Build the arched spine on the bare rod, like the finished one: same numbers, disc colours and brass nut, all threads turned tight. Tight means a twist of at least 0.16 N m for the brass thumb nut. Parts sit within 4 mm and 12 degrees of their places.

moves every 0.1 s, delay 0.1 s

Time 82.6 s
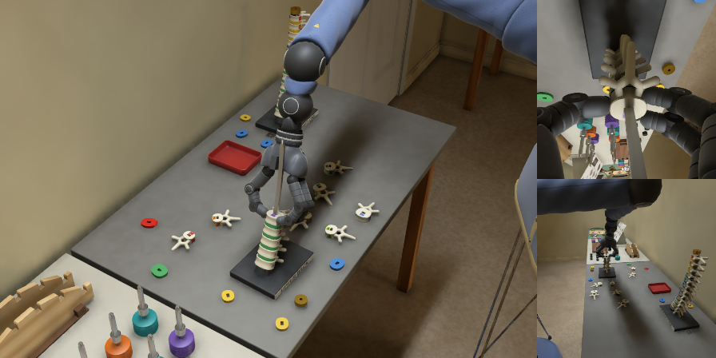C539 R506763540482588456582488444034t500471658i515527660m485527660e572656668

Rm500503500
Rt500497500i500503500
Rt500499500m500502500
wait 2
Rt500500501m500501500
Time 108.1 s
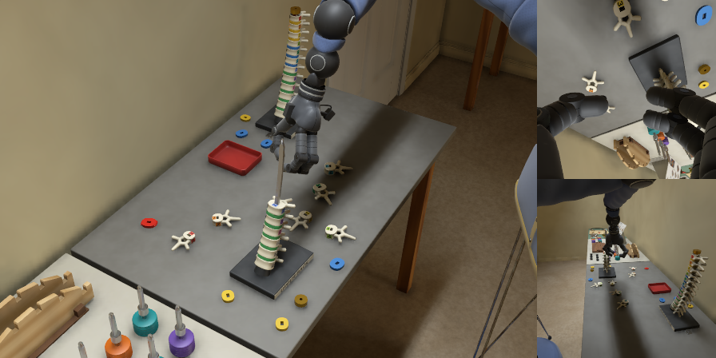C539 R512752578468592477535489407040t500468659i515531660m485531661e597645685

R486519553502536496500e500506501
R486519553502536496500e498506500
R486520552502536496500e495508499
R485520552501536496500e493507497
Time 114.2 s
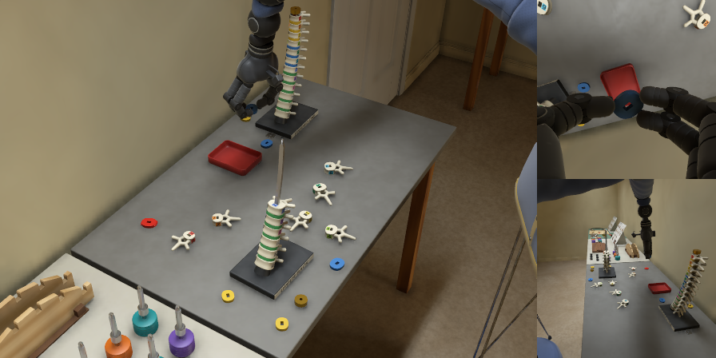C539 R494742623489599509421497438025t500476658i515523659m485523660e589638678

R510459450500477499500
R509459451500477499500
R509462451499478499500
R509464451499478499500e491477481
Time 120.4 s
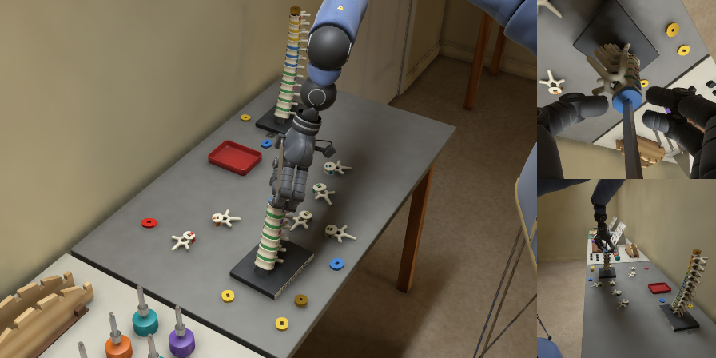C539 R508751543469593478513481403039t500468659i515530660m485530660e568626654

R508482503
R519475506
R531473509t500498500i500502500m500503500e523485516
R539486519501501499500t500498500e527492523
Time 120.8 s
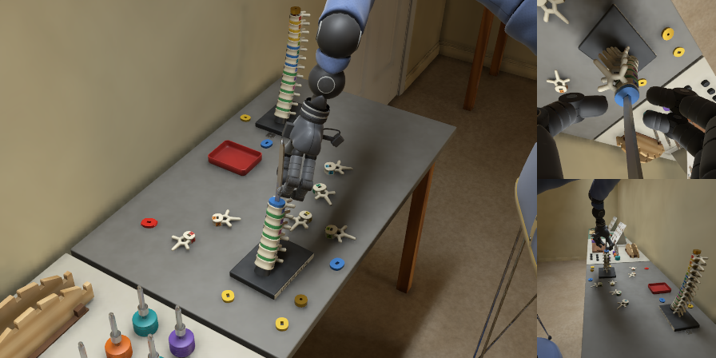C539 R514743545469592478513481403040t500468659i515531660m485531660e573623657

R540503531502501498500m500502500e529505530
R532518542502501498500e531517537
R522525548502501498500e532524538
R517528550502502498500e534528537
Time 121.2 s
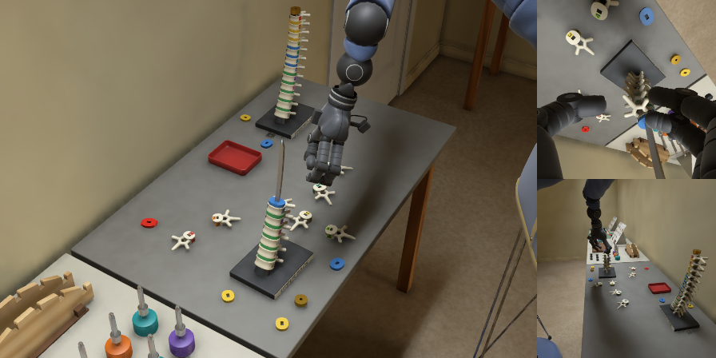C539 R529746560470593480511483402044t500466658i515532660m485533660e586623669

R514528549503502498500e534531536
R513527547503501498500e535541536
R512526545502501498500e537541533
R512525544502502498500e538535529
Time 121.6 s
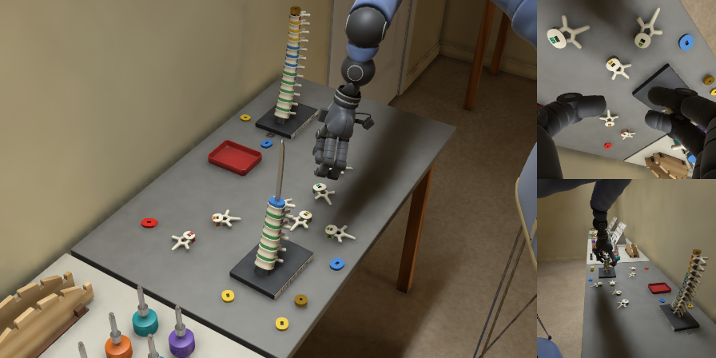C539 R536759582473595484509486401044t500466658i515532660m485533660e601637685

R511523543502502498500e538537526
R511523541502501499500e539535523
R510522539502501499500e538527520
R510521537502502499500e535521516
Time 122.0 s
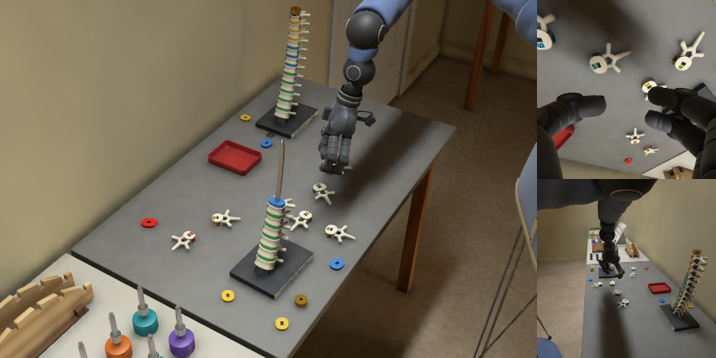C539 R541770601475596486507487401044t500466658i515532660m485533660e618652697

R510520536502501499500e533517513
R510520536502501499500e533517512
R510520537502501499500e532516510
R510520537502501499500e530514508
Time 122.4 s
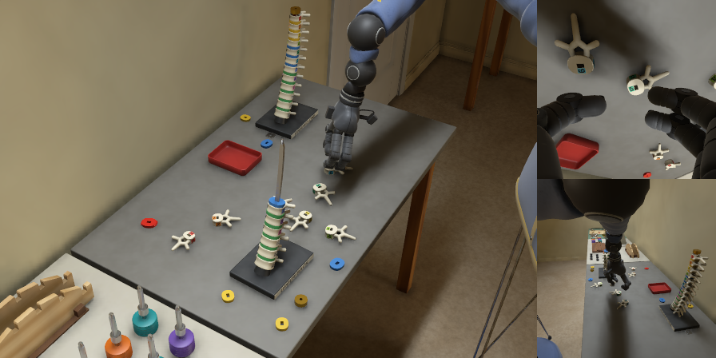C539 R545780618476596488505489401044t500466658i515532660m485533660e633660703

R509518534502501499500
R507514526
R505509518501501499500e516514504
R503503509e509510502
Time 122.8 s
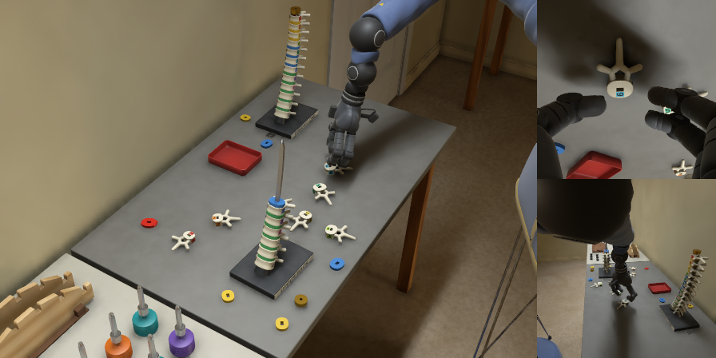C539 R549787632478597490504491401044t500466659i515532660m485533660e645666705

Re504505501
hold
R501499498
hold
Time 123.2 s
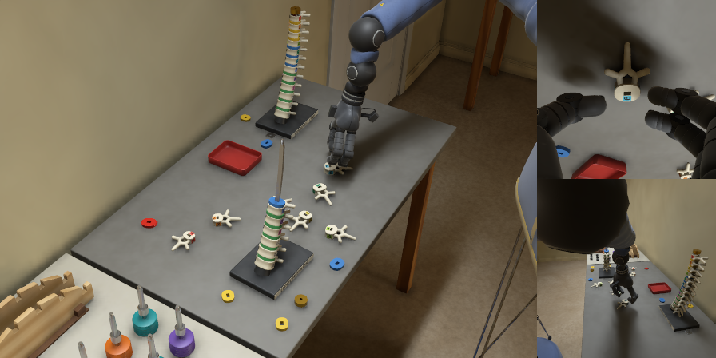C539 R549788633478597491503491400044t500466658i515532660m485533660e647668706

R500502499
R499507498
R497513497
R496516497501501501500
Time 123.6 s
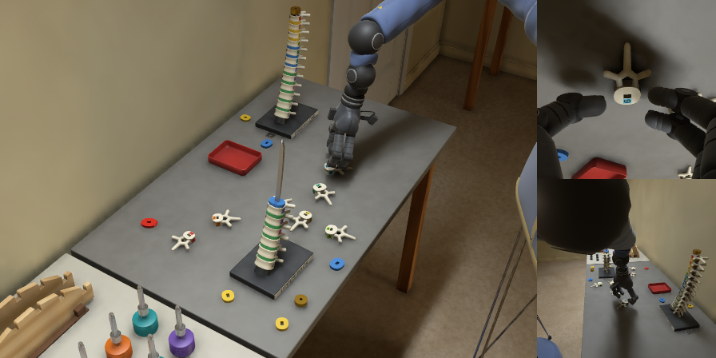C539 R549791633478597491503491400044t500466658i515532660m485533660e646669706

R497516498
R498513498
R499509499
R499505498
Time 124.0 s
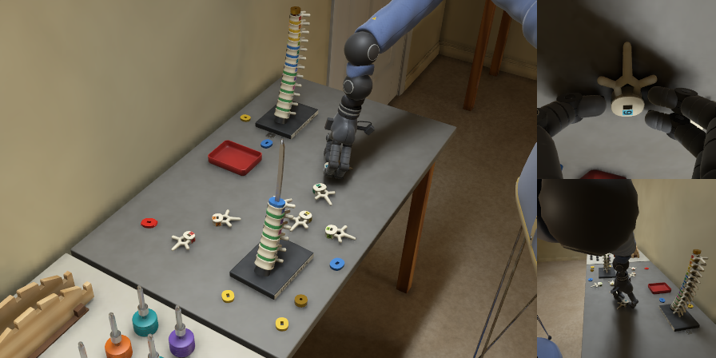C539 R547798633478597492503492400044t500466658i515532660m485533660e641670705

hold
R501500499i500501500
Rt500506500i500496500m500496500
Rt500512501i500489501m500488500
Rt500503500i500498500m500498499
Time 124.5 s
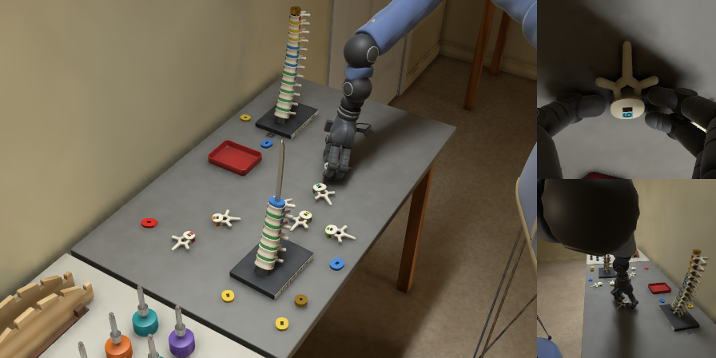C539 R547799632477597492503492400043t500467658i515532660m485532660e641671705

Rt500504498i500496499m500497498
Rt500505497i500496498m500498498
hold
Rm500496499
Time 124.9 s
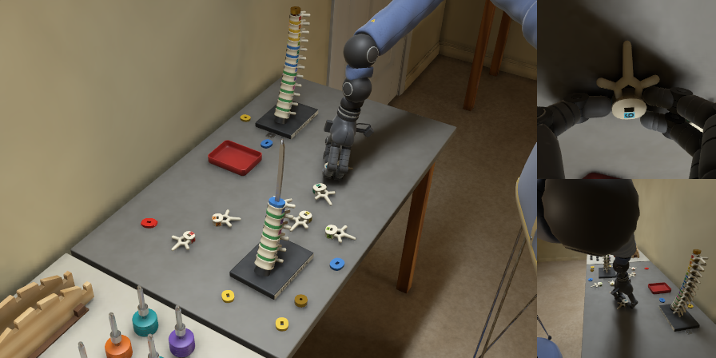C539 R547799632478597491503492400031t500473657i515527659m485527659e640671705

Rt500505499i500494499m500496499
Rm500496499
R501497499m500496499
R501490499i500493499
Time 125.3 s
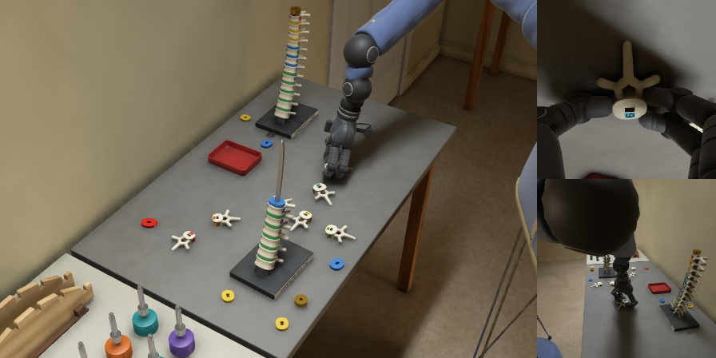C539 R547799632478597491503492400029t500475658i515527659m485525659e641671705

R500481498i500494499
R499467493500498500500t500503499i500495499m500498500e503489500
R496455486500496500500e498485499
R491450475500494500500t500504498i500495498m500497499e487483496
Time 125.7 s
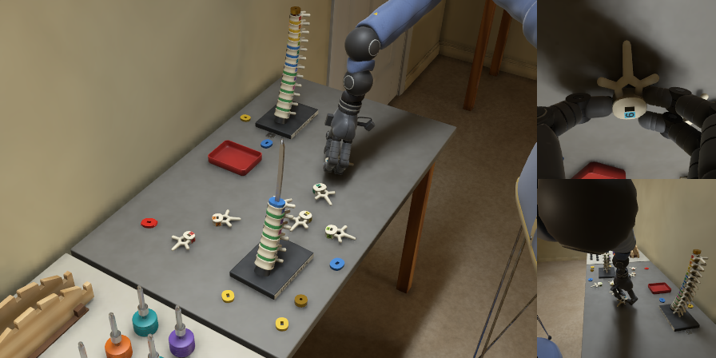C539 R547792631477597491504492400029t500475658i515527660m485525659e642668705

R487451465500491500500t500505498e476480493
R485453460501489500500i500494497m500496498
R485453459500489499500
R485453459500490499500t500506497i500493497m500495498
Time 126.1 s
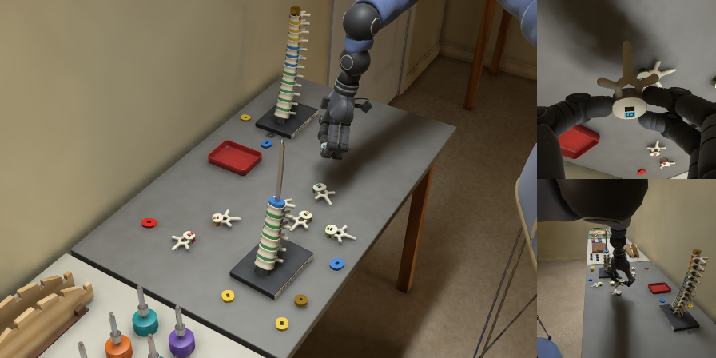C539 R541771618478597489516492402029t500475658i515526660m485525659e632660702

R485453459500489500500t500506498e467472484
R485453458500489500500e468470483
R486453459500489500500e470470481
R486454459500489500500
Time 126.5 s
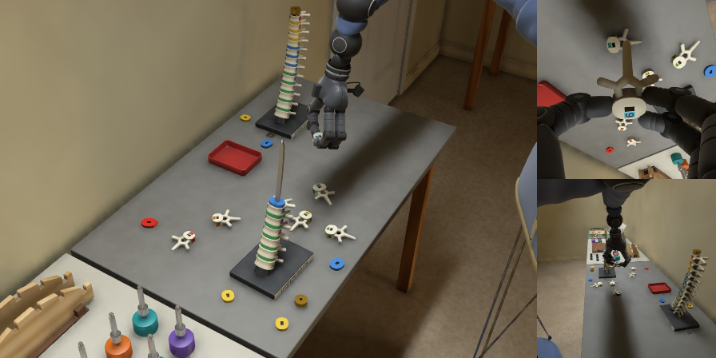C539 R534750600481597485532492406028t500474658i515526660m485524659e617647695

R486454459500490499500
R485454459499490499500
R485455459499489500500e475472475
R486457459500489500500e476471474
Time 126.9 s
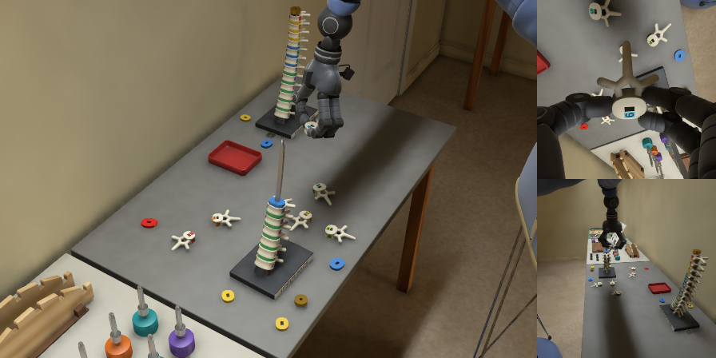C539 R527730583484597482547492412028t500474658i515526660m485524659e603634685

R486460459500490500500e476474473
R486465459500490500500e476478473
R485469459500491500500t500504498i500495498m500498499e476480472
R485475458500491500500e475484471
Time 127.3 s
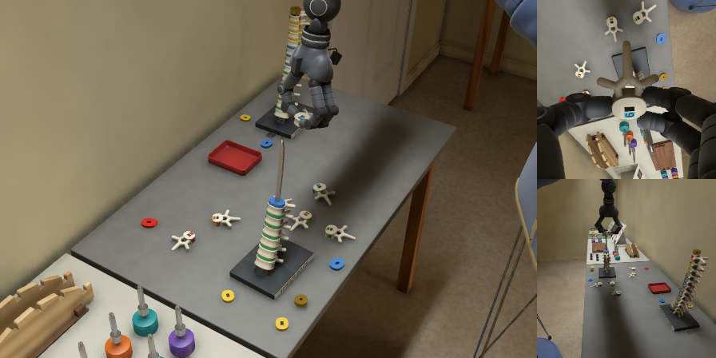C539 R520713565487597480560492421028t500474658i515526660m485524659e591620672

R485481458499491500500e475487470
R485489458499492500500t500504499e474491469
R487495460500493501500e475495471
R490498469500494501500e481499478
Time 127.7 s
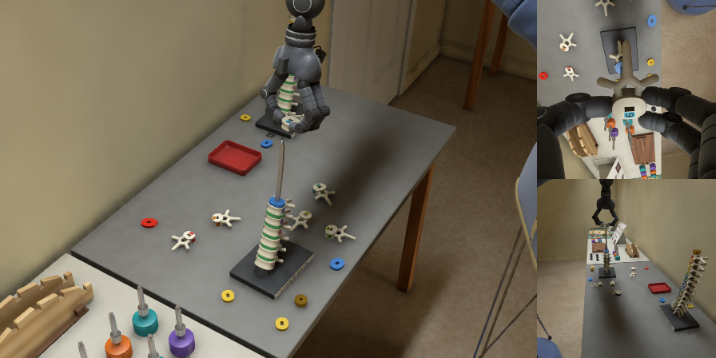C539 R512705547490597478570491429029t500474658i515526660m485525659e579613657

R494498480e489501488
R498498490499498500500e495502495
R499498495
R500499497
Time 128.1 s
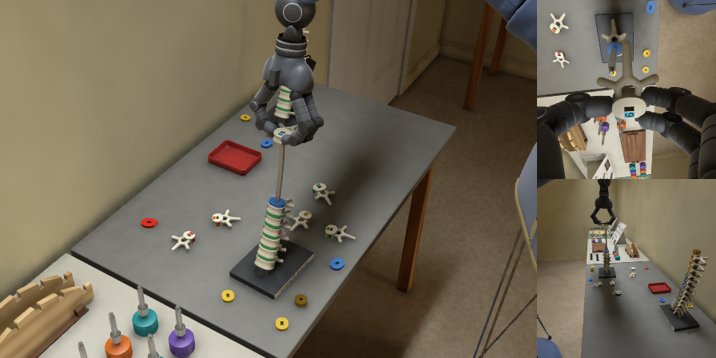C539 R509705537492597478575491434029t500474659i515526660m485525659e573611650

R501499497500500501500
hold
hold
hold
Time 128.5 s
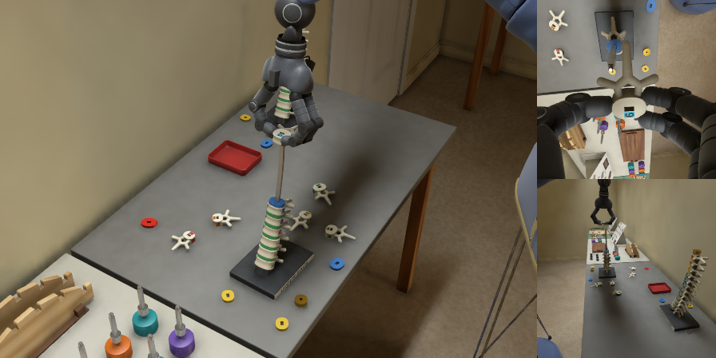C539 R508705537491597477575492434029t500474659i515526660m485525659e572611649

R501500506502500499500
R502501512503500498500
R502502515503501498500
R502503516503501498500
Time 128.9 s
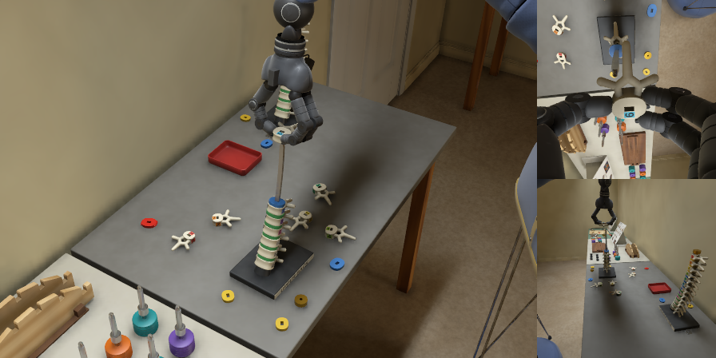C539 R509706539492598479575492434029t500474659i515526660m485525659e573611650

R502504512
R501505506502500500500
R501505502
R501505499
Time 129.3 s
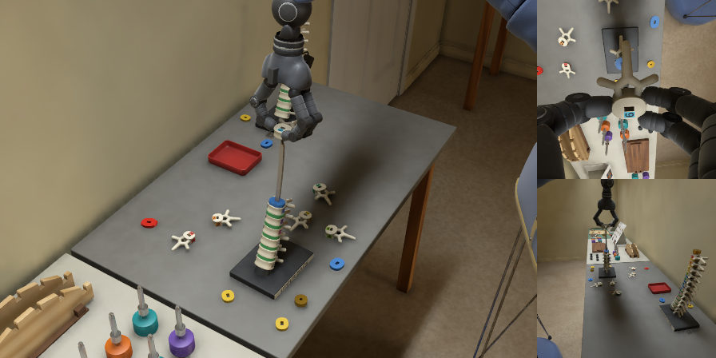C539 R509708545494598482574492433029t500474659i515526660m485525659e574612651

R501505499
R501505499
R501507499
R501509499e499506504
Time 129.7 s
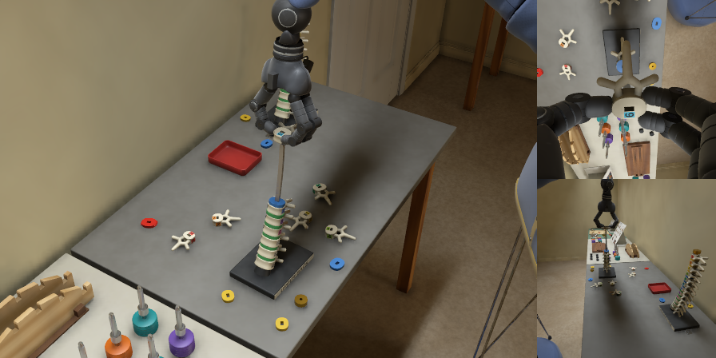C539 R509711545494598483574493433029t500474659i515526660m485525659e573613651

R501511499499500501500e500507505
R501512498498500501500
R501517499497500502500
R501522499496500503500
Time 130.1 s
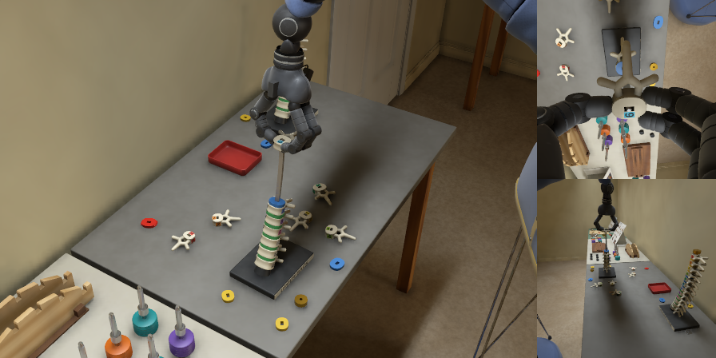C539 R509716545493598481574492433029t500474659i515526660m485524659e572616653

R501527498495500503500
R500529497494500504500i500494498m500497499
R500531497493500504500t500506498m500496499e504529518
R499531497493500503500i500493498
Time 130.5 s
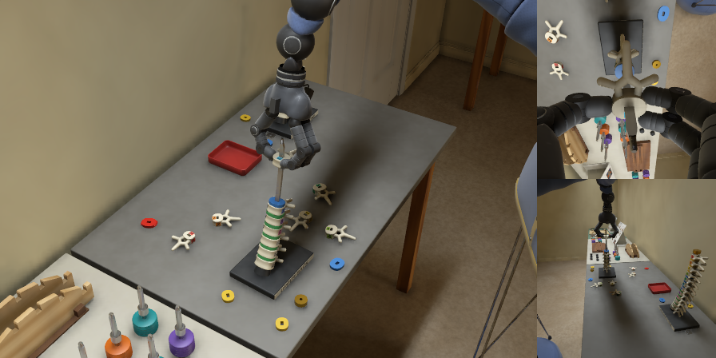C539 R509728545489596475575491434029t500474659i515526660m485524659e573627659

R499531496494500503500t500507497
R499531495495500503500i500493497m500496498
R498527496496500503500t500505498
R499522496497500502500i500494498m500497499e501520508
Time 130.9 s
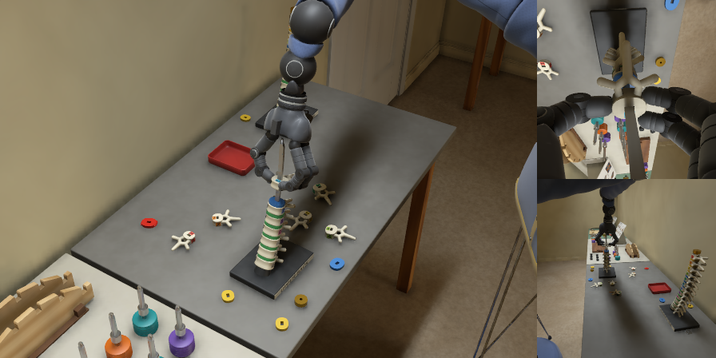C539 R508742543485593466575489435028t500474658i515526660m485524659e573639664

R500514496498500502500t500504499e501512505
R500507498t500503499i500496498m500498499
Rt500501500i500498500m500499500
Rt500499500i500501500m500501500
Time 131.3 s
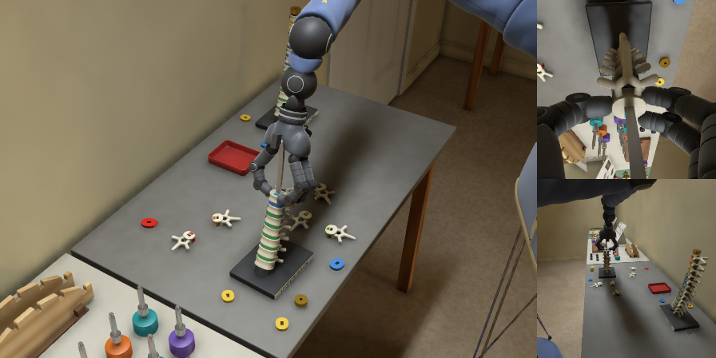C539 R507750542482591464575489435029t500474659i515526660m485524659e573644666

Rt500498500i500502500m500502500
Rt500497500i500504500m500503500
Rt500497500m500503500
hold
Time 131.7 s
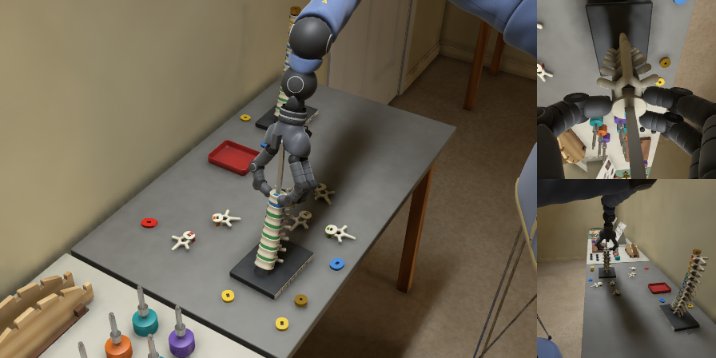C539 R507750542482591464575489435033t500472659i515528660m485526659e573644666

Rt500498500i500501500m500502500
Ri500499500
Ri500499500
Rt500499500
Rm500501500
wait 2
R502492501
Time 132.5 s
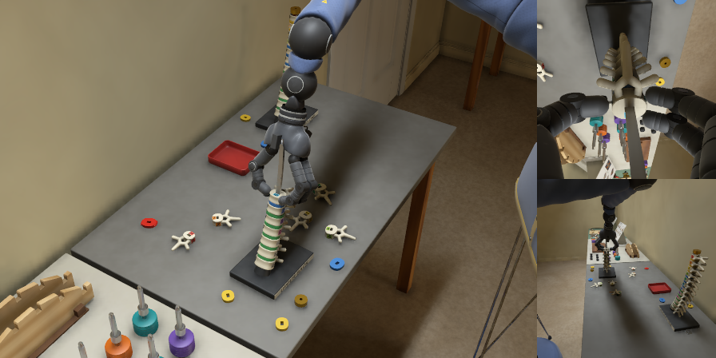C539 R507750542482591463575489435038t500469659i515530660m485530660e573644666

R505484506
R511475515500502500500
R518472525500505500500e529489522
R521484537501513499500e535494528
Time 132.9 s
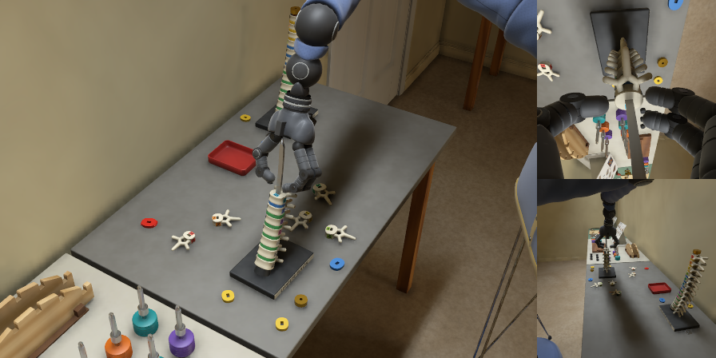C539 R510742548481591464574489433038t500469659i515530660m485530660e577642670

R520499547502522499500e536503529
R512511552503529498500e530507524
R503518552503533497500e522509518
R498522551503535496500e515510513
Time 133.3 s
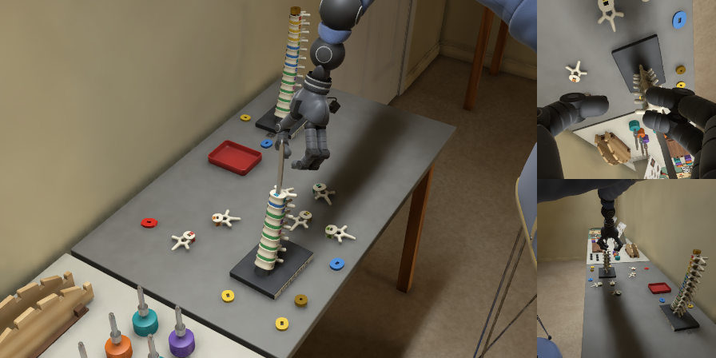C539 R517743569472593475545489411038t500469659i515530660m485530660e592641681

R496523551503536496500e510511510
R494522552503537497500e507508507
R493523551502536497500e503507503
R493523550501536496500
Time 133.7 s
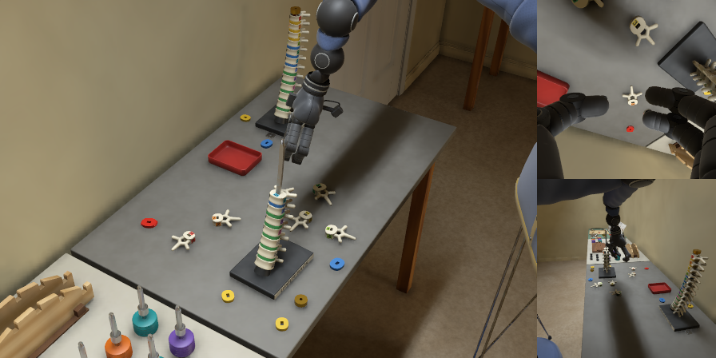C539 R515754593469595493492491401038t500469659i515530660m485530660e598645685

R493524551501537496500
R493524551501536496500
R492523551500536496500e500509502
R492523550499535497500e500508501
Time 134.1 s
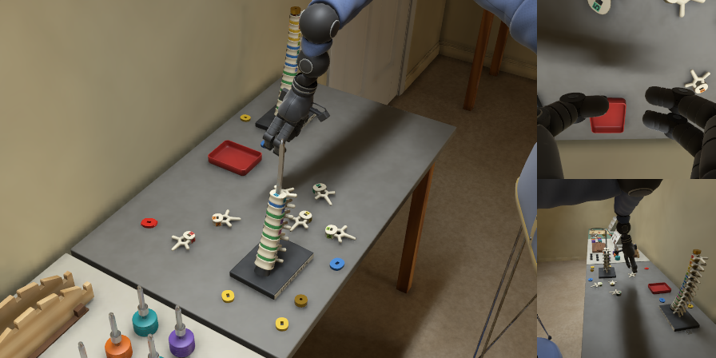C539 R513765616476597508441493420038t500469659i515530660m485530660e599650687

R492522548499534497500
R493522547499533497500
R492521545499531498500
R492521543498529498500
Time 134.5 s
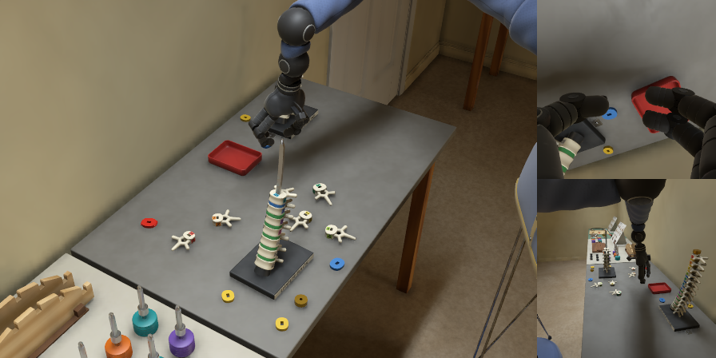C539 R510775638488598515409495460038t500469659i515530660m485530660e600654688

R491520541498528499500e497513500
R490519538498526499500e496510499
R489517533499523500500
R492514525499518500500
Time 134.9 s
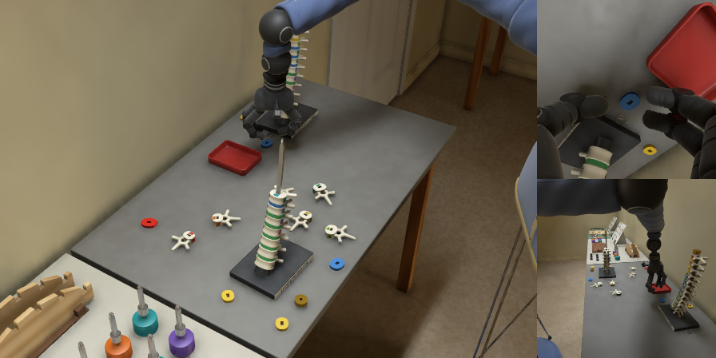C539 R506785656497599515400497500038t500469659i515530660m485530660e599659688

R494508516499512500500
R498503507500506501500
R500499501
hold
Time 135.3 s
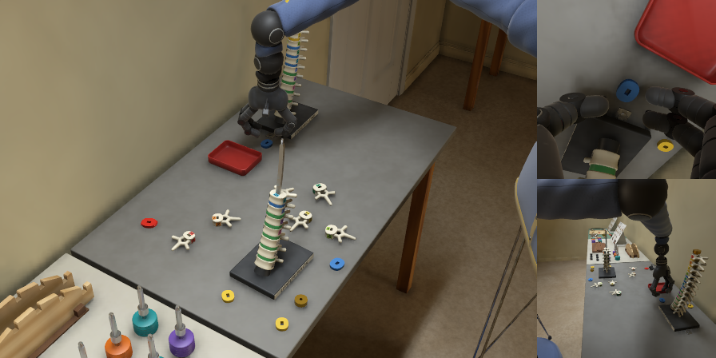C539 R504789663499599514401497516038t500469659i515530660m485530660e598662688

hold
R500503500
R501507501
R501513502
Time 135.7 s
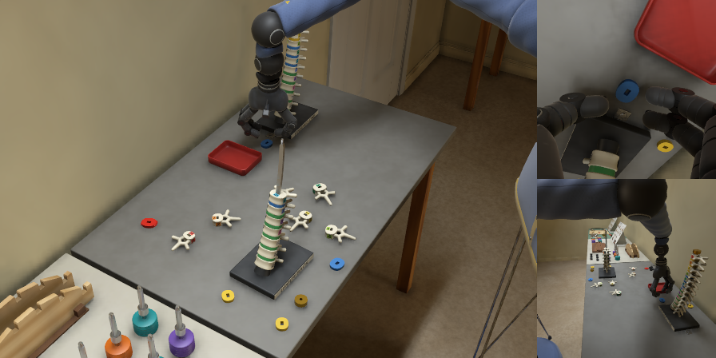C539 R504790663499599514401497516038t500469659i515530660m485530660e598663688

R501516502
R501516502
R500513501e495505497
R501509500e495504497
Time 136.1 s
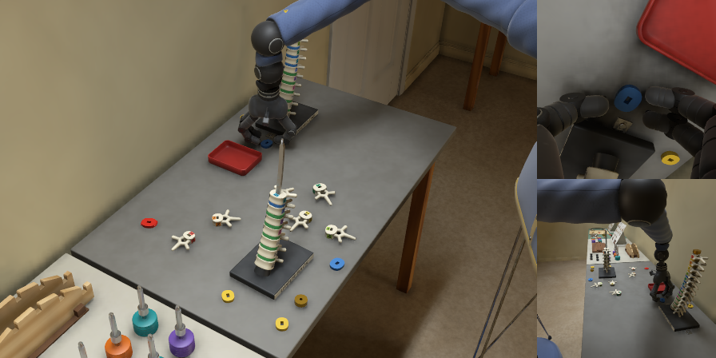C539 R504797664499599514401497516038t500469659i515530660m485530660e597666688

R500504500
R501502500
hold
hold
